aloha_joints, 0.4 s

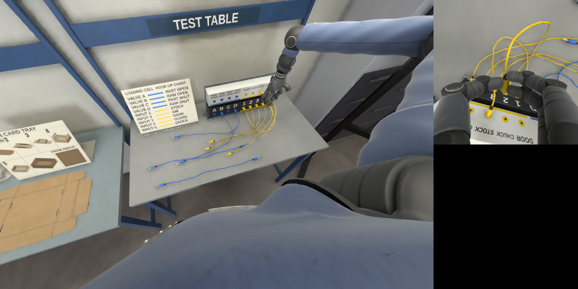R joints 102 65 -117 96 -72 2 15, 723 -571 199, 2 0 -100, -27 96 -1, 4, tips 0 -15 159, 15 10 160, -15 13 160. Torso joints 888. Base. Head -17 57. Camera 123 -30 839, 51 -15 -84, -29 -96 0
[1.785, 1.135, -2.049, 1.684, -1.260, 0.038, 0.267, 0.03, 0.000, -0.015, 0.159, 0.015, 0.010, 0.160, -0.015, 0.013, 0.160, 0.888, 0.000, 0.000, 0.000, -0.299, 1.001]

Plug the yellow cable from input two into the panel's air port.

[1.758, 1.117, -2.043, 1.427, -1.269, 0.093, 0.235, 0.00, 0.000, 0.003, 0.147, 0.015, -0.003, 0.152, -0.015, -0.002, 0.152, 0.889, 0.000, 0.000, 0.000, -0.297, 1.000]
